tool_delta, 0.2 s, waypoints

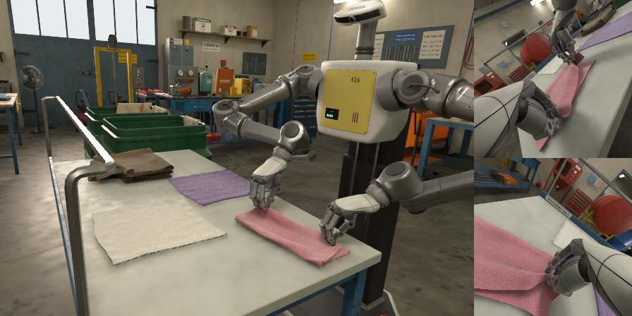R 105 385 880, 0 100 0, -84 0 -55, 0, tips 18 49 132, 27 63 136, 7 63 135, -11 56 131. L 276 418 755, -24 97 -2, 97 24 10, 0, tips 18 -47 131, 24 -63 135, 6 -61 134, -11 -59 132. Base. Camera 1236, 1 26 96, 100 -4 0

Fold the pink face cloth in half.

R500500500500500501500t503528485i495479491m499488494r500501500 L499500501498500500500t499497499i499505498m500501500r500501500 B500500500
